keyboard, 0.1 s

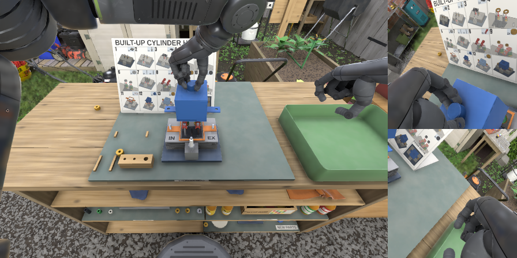R 324 247 298, 0 100 0, -26 0 97, 19, tips 16 23 106, 17 71 107, 7 43 74, -10 40 66, -22 39 59. L -8 240 391, 0 100 0, 82 0 -57, 17, tips 15 -29 124, 25 -62 126, 6 -61 125, -10 -42 56, -22 -41 51. Base. Head 0 45. Camera 494, 0 73 68, 100 0 0

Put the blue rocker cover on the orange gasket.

L> f2 x15
